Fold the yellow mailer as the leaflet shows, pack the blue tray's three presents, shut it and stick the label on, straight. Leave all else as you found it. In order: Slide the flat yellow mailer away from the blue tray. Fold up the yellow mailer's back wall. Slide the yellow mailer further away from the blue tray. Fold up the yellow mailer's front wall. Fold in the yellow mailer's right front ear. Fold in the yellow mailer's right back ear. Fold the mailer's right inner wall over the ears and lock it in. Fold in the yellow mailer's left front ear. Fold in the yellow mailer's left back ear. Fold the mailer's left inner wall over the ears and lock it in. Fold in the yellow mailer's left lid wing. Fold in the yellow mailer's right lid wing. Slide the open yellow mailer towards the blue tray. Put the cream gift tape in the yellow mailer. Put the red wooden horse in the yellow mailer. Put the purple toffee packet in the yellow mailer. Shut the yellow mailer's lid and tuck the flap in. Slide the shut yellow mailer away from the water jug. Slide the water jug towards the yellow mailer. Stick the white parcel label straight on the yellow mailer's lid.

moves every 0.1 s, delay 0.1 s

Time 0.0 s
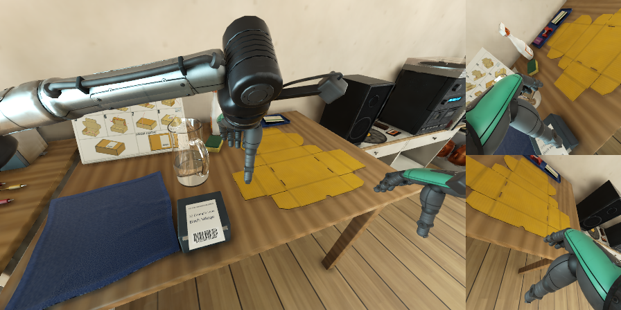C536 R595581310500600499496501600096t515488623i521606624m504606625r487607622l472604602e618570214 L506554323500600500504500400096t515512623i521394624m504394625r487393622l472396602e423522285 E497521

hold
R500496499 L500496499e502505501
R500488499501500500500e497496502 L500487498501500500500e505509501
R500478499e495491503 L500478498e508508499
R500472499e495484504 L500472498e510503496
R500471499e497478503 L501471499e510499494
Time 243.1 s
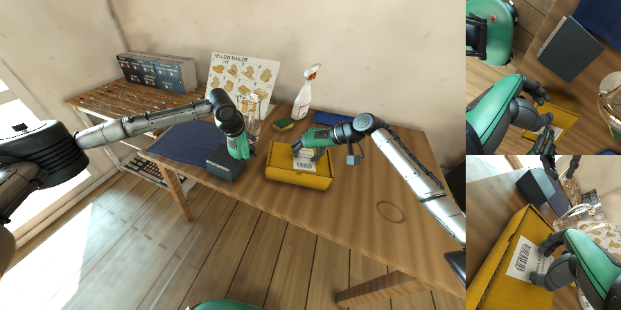C544 R562612362506596527408495538039t519519624i524573625m506574626r491540566l479539560e592575261 L512592358564550558530414541020t515470625i524436626m506436625r490460566l479460560e417548303 E511537

R508503524t495500501
R507503523
R505503515t497500500
hold
Rt498501500
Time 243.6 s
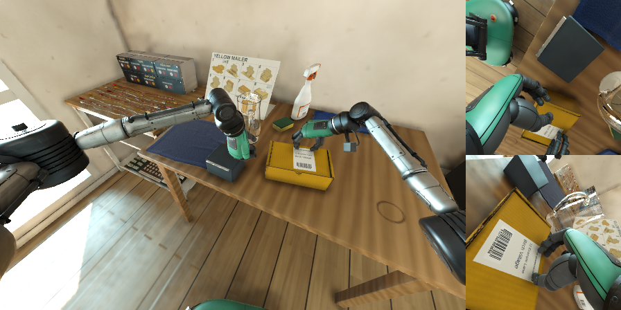C544 R565611373506596527408495538039t514519625i524573625m506574626r491540566l479539560e585568271 L512592358564550558530414541020t515470625i524436626m506436625r490460566l479460560e417548303 E511537

Rt499501500
R502500500t500498500i499504500m500503500 L500499499t500502500i500498500m500498500
R507484496t501491500i499510500m500508500 L497496492t500508500i500492500m500493500
R513467490t501483500i499517500m500513500 L495491485t500513500i500487500m500487500
R524463480t501482500i500517500m500516500 L494487479t500516500i500484500m500484500
R534473472t501483500i500516500m500517500 L494487478t500518500i500483500m500483500
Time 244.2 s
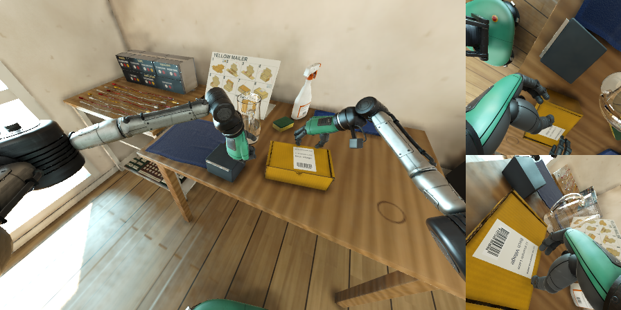C545 R568605371506596527408495538056t514511625i523583626m506581626r491540566l479539560e588567269 L511590354564550558530414541034t515477625i524428626m506428625r490460566l479460560e415547301 E511537

R540480468t501489500i501510500m500513500 L494488478t500518500i500483500m500483500
R541482468e530497473 L495488479t500518500i500483500m500483500
R541482468 L494488480m500488500
R540482468 L494487480t500506499
R540482468 L494488479
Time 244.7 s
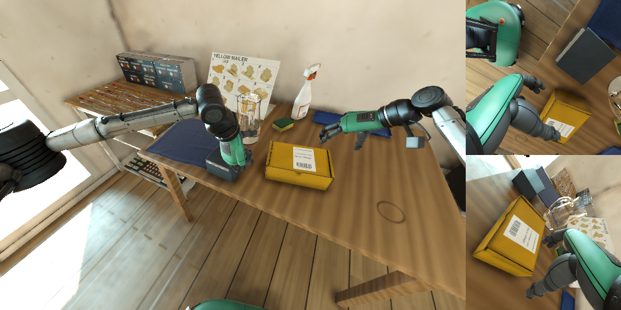C544 R587594356506596528408495538091t515494625i524600626m506600626r491540566l479539560e603566256 L508584343564550558530414541088t515505625i524401626m506402626r490460566l479460560e409545299 E511537

R538483470 L495489480
R525489480 L497493487
hold
hold
hold
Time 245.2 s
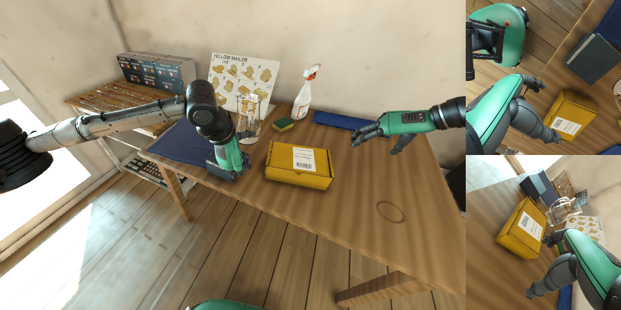C544 R602587344506596528408495538091t515494625i524600626m506600626r491540566l479539560e611564247 L506580336564550558530414541091t515506624i524400626m506400626r490460566l479460560e405544298 E511537

hold
hold
L500499499
L500498498
hold
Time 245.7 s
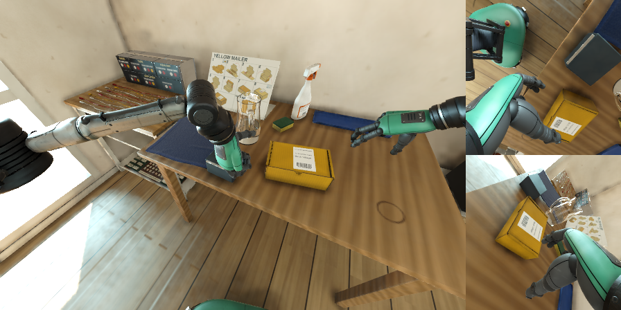C544 R601587344506596527408495538091t515494625i524600626m506600626r491540566l479539560e611564247 L506580336564550558530414541091t515506624i524400626m506400626r490460566l479460560e405544297 E511537

hold
hold
hold
hold
hold
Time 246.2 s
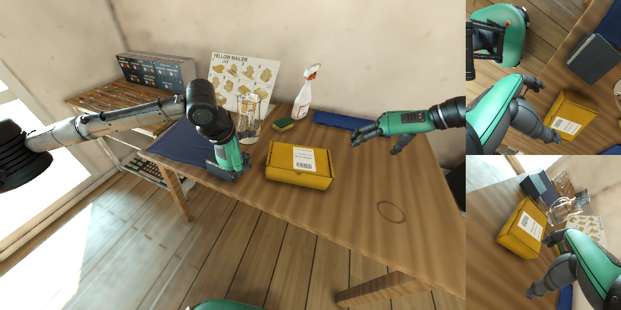C544 R601587344506596527408495538091t515494625i524600626m506600626r491540566l479539560e611564247 L506579336564550558530414541091t515506624i524400626m506400626r490460566l479460560e405544297 E511537

hold
hold
hold
hold
hold
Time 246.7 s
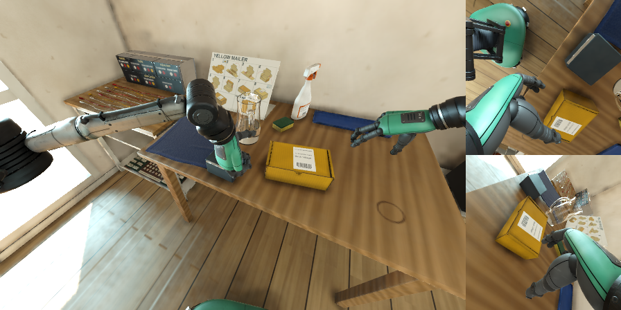C544 R601587344506596527408495538091t515494625i524600626m506600626r491540566l479539560e611564246 L506579336564550558530414541091t515506624i524400626m506400626r490460566l479460560e405544297 E511537

done
